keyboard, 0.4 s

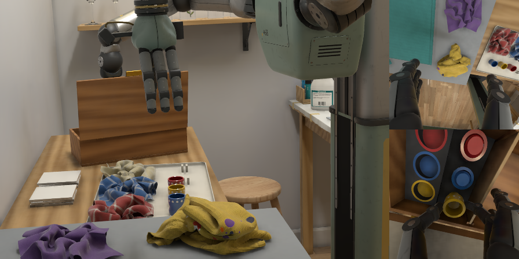R -273 427 1925, -1 100 0, 73 0 68, 38, tips 0 -29 145, 23 78 145, 0 27 146, -23 78 145. L -75 180 1101, 1 100 0, -22 0 98, 126, tips 0 76 145, 23 -74 147, 0 -74 147, -23 -74 147. Base. Camera 511, -1 22 98, 100 5 0

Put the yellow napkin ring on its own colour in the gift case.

R> f3 s1 x15
